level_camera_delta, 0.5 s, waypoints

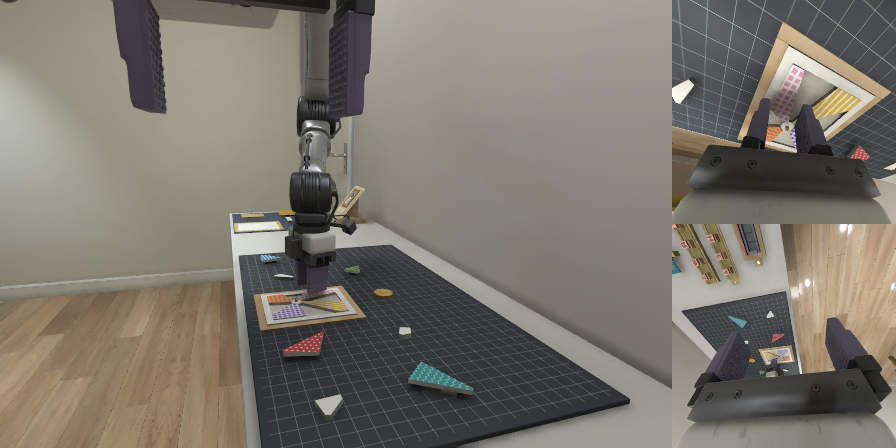R -45 -24 217, 0 100 0, -96 0 -28, 94. L -44 270 678, 0 100 0, 54 0 -84, 33. Base. Camera 314, 0 22 97, 100 -1 0

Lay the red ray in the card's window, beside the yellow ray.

R500500499 L510489331500480500517 B500500500
